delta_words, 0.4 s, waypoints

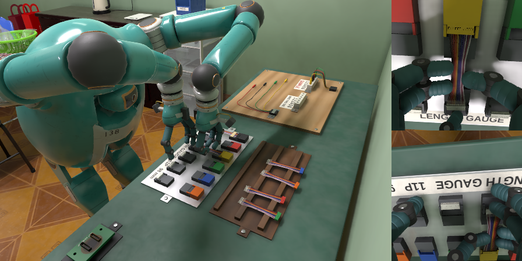R -67 504 704, 7 99 -9, 56 3 83, 76, tips 0 -47 146, 12 46 147, -12 46 147. L 19 521 707, 2 100 2, -54 3 -84, 8, tips 0 14 129, 12 -11 131, -12 -11 131. Base. Camera 532, -2 54 84, 100 4 0

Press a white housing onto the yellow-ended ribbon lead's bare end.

R left 4 down 2 away 4 tipnear 1 cw 1 open 2t500500500i500500500m500504500 L up 2 tipaway 0 close 8t500497498i500503500m500502499 B500501500
